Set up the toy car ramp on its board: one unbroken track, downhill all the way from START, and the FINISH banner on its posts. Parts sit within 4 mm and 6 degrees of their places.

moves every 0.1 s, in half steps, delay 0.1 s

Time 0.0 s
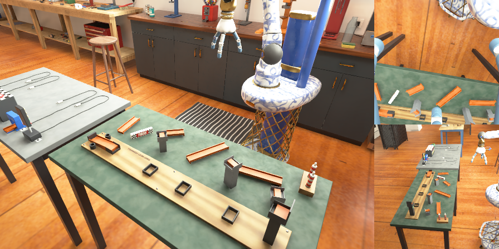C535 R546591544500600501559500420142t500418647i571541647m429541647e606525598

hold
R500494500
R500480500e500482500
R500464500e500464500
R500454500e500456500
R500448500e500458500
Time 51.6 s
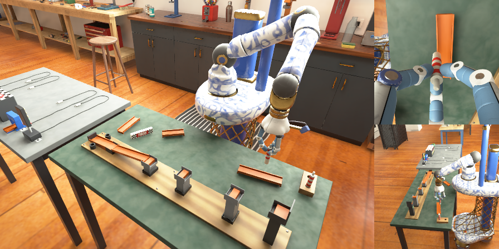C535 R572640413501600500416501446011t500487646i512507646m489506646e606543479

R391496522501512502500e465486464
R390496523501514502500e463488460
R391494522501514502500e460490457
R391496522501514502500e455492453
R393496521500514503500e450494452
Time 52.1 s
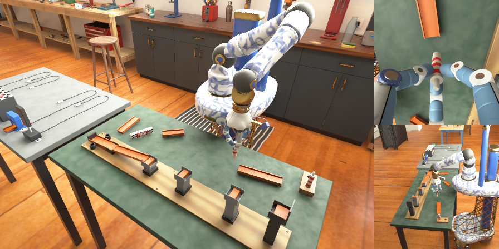C535 R540638420501600500409501458011t500487646i512507646m489506646e593539465

R391496522500514503500e444496451
R394494523501514502500e440500452
R392494524501514502500e434502451
R391496522500514500500e430504451
R393496521498514501500e425508455
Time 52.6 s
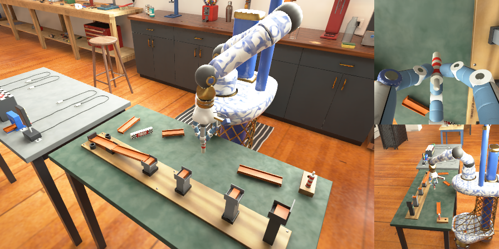C535 R513637426501600500405501469011t500487646i512507646m489506646e579538455

R393496521500514503500e423510459
R394496523501512502500e420512463
R392496524501512502500e416516466
R391496522500514503500e413518473
R393496521498514501500e411518477
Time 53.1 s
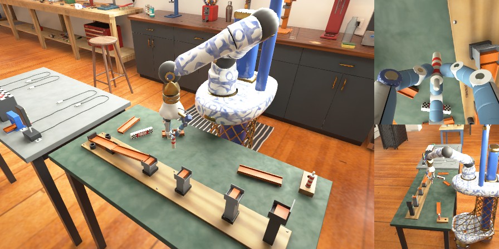C535 R484636432501600500402501481011t500487646i512507646m489506646e557541443

R392496524498514501500e409522481
R392496524501514502500
R394496523501512502500
R393496521498512501500
R391496522498512501500e407530506
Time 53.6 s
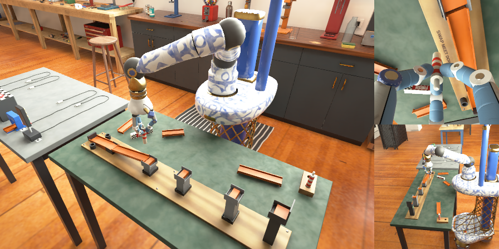C535 R454635438501600501400501494011t500487646i512507646m489506646e531547439

R391496522500512503500e408536511
R393496521500512503500i489492494e407534521
R391496522498512501500e404536530
R391496522497510502500e404538537
R393500521497510502500e404542547
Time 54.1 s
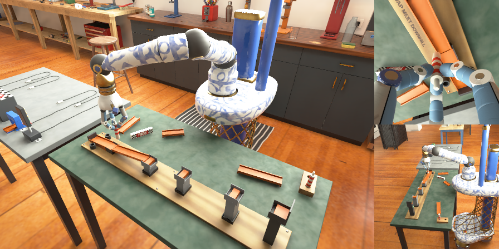C535 R425634445501600501400501505011t500486646i512506646m489506646e504556444

R399508519498510501500e407548555
R407518516500508503500e410552560
R429532513498506504500e431548551
R452540509497504502500e453542540
R477534502498504501500e475532520
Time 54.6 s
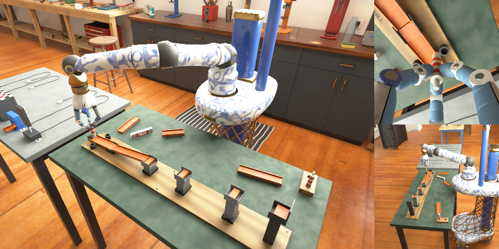C535 R398639451500600501401500514011t500486646i512506646m489506646e477572461

R492526499
R498514497
hold
R500500500498500501500
hold
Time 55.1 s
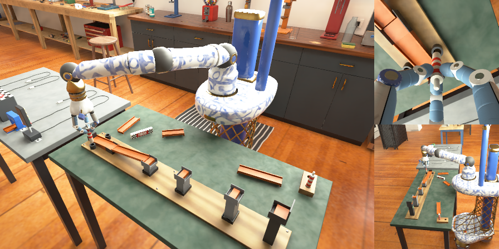C535 R396644451500600500401500515011t500486646i512506646m489506646e476575462

hold
hold
R499502498
R499506498
R500508500
R500508500
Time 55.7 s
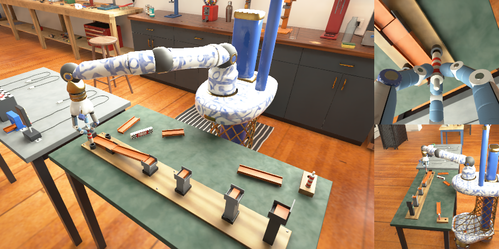C535 R396645451500600500401500515011t500486646i512506646m489506646e476575462

R499510498
R500510500
R500510500
R500510500
R500510500
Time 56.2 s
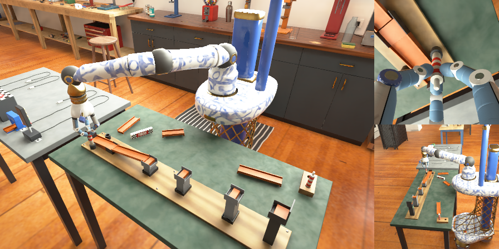C535 R396648450500600500401500515011t500486646i512506646m489506646e476576462

R500510500
R500510500
R501508502t500510495i488493493m511493493
R501508502
R500508500
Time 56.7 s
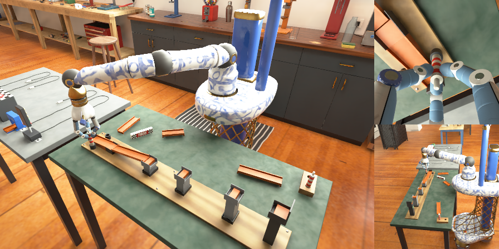C535 R396651450500600500401500515011t500486646i512506646m489506646e476578462

R500510500
R500508500
hold
hold
hold
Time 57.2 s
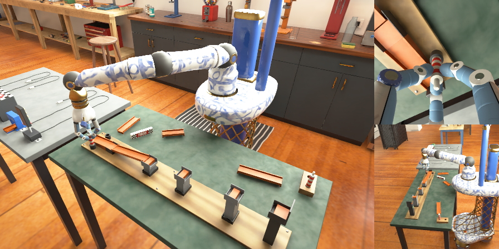C535 R396653450500600500401500515012t500486646i513507646m488506646e476579462

Rt500505498i494496497m506496497
Rt500499500i499500500m501500500
Ri501500500m499500500
Rt500498500i501501500m499501500
Rt500498500i502501500m498501500
Rt500497500i502501500m498501500
Rt500492500i508505500m492505500
Rt500486500i512507500m487508500
Rt500482500i516509500m483510500
Rt500481500i517510500m482510500
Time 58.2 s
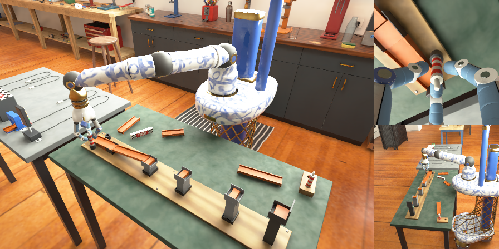C535 R396653450500600500401500515029t500477646i520511646m481510646e476579462

Rt500481500i517510500m483510500
Rt500484500i515509500m485509500
hold
hold
hold
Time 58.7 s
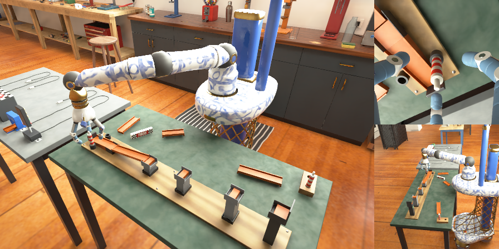C535 R396653450500600500401500515083t500450646i543524647m458524646e476579462

hold
R500492500
R500480500
R500460500
R501442502
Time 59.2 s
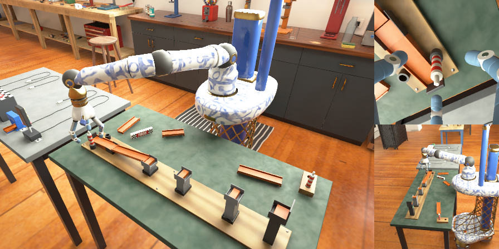C535 R396650450500600500401500515085t500449646i544525646m456525646e476578462

R511438519500504500500
R525448551502510499500e533454477
R539470573502514499500
R544500584502514499500
R547520589502516499500
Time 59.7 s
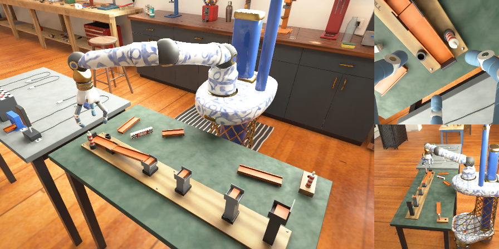C535 R402638462500600500403500523085t500449646i544525646m456525646e482566458

R546530587503518500500e521482485
R545534588503518500500e513490491
R543536587502516499500e505496497
R542536585502516499500e500496503
R539536577502514499500e495500506
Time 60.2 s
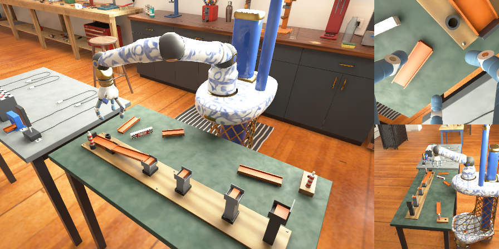C535 R414646485499600499407500537085t500449646i544525646m456525646e486561455

R535536564502512499500e492506506
R526536548502510499500e491512504
R517534532
R509526516502502499500
R503516508
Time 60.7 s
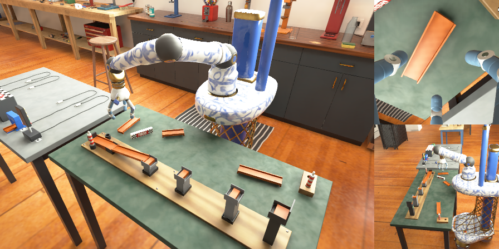C535 R421656499500600500411500545085t500449646i544525646m456525646e484562457

R501508502500502500500
hold
hold
hold
R505510494t500505500i495498500m504497500
R512522489
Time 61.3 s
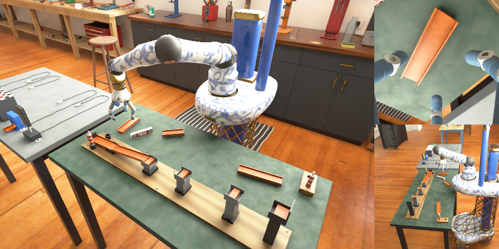C535 R421657499500600500411500546085t500449646i544525646m456525646e484563457

R513536491t500505500m504498500
R511544495t500505500i496497500m504498500
R507538495t500505500i496497500m504498500
R503526498t500501500i499499500m501500500e496516498
R500514500t500504499i494497499m506497499e498514497
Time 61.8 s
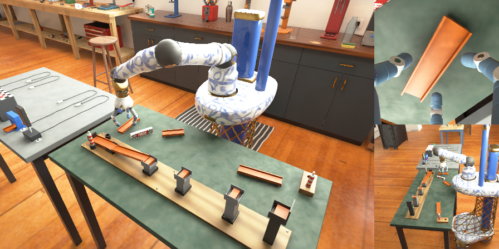C535 R424667497500600500411500546071t500457646i537521647m462522646e484568456

Rt500502500i498499500m502499500
Rt500503500i496498500m504498500
Rt500507499i491495498m509495498
Rt500502500i498499500m502499500
Rt500506501i495497501m505497501
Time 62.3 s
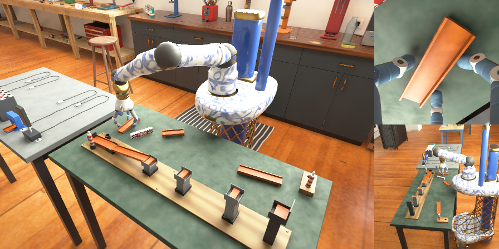C535 R424668497500600500411500546057t500462646i531518646m469518645e483569455

Rt500509501i493496501m506496501
Rt500511501m509495501
Rt500501499i498498499m502498499
Rt500504497i496496497m504496497
Rt500507496i492493496m507493496
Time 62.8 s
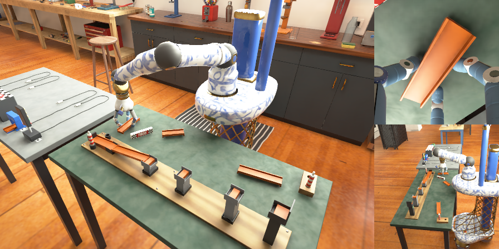C535 R424668497500600500411500546049t500466647i527517647m473517647e483568455

Ri493494497
R502496499t500510498i493493498m507494498
R502484499500498500500t500511497i495493498m505494498
R505470494498494501500i496493498
R519460475498486501500t500510498i493494498m506495498
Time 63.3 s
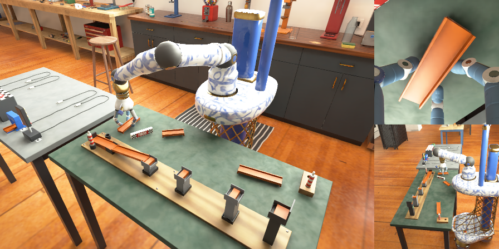C535 R424667497500600500411500545044t500466646i523515645m476515645e484568455

R532454451497478500500
R545458432497472500500e558460467
R553466422496468501500e568462465
R555474418494464499500e567464470
R553476419494462499500
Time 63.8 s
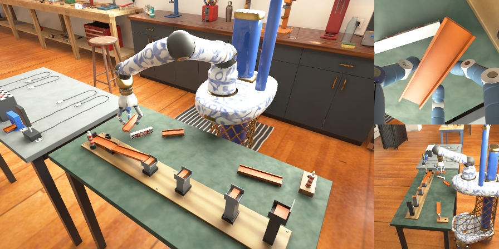C535 R434656483499600497403500525042t500466647i521516645m478516645e497557449

R551478423496464498500
R551480423496464498500
R548480425494462499500e554474489
R547480428493462497500e550478492
R547480428495462496500
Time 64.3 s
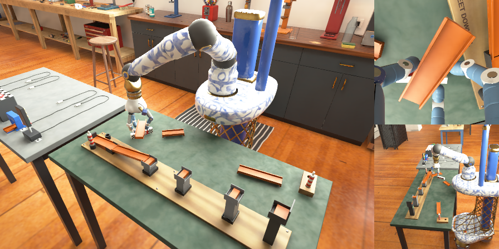C535 R449650459501600492401500486042t500466647i521516645m478516645e517546444

R547480428495464496500
R547480428495464496500
R548480425495462496500e542486497
R548480425495462496500e542490497
R550478424495464496500e537488501
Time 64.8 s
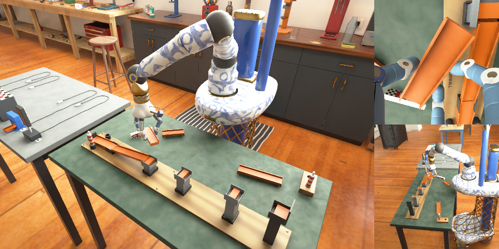C535 R461645442507599490410502456042t500466647i521515645m478516645e526542443

R552478420497464495500e534490500
R555478418497464495500e533494499
R553480419497466495500e530496498
R553484422497468495500e525500497
R544496433498474497500i497493497m504494498e518508495
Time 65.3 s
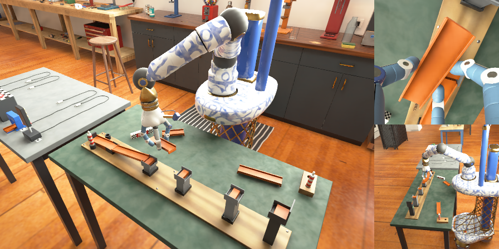C535 R475639420514599490430503428042t500466647i521515645m479516645e536540443

R534508447496482498500e511512492
R518516470496490498500
R506520488499494498500i496494498
R502512496
hold
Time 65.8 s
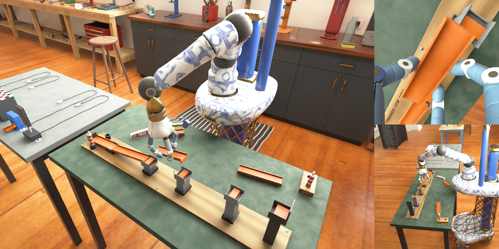C535 R483642408518598492443503418042t500466647i521515645m479515645e539543441

hold
R498500501
hold
hold
R497500495
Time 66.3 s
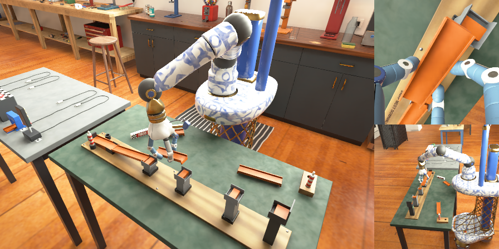C535 R483642408518598491442503418042t500466647i521515645m479515645e538543441

R492502489
R486506483500498500500
R482510478
R485516479502500499500
R490520485
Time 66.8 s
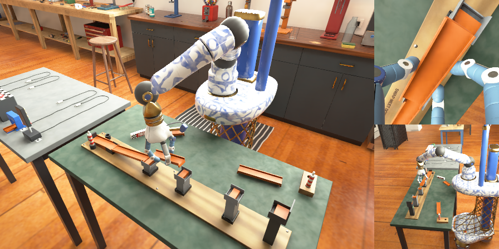C535 R480644404518598492443504418042t500466647i521515645m479515645e534548438

R494520492
R499520498
R500516500
R500514500
R498514501
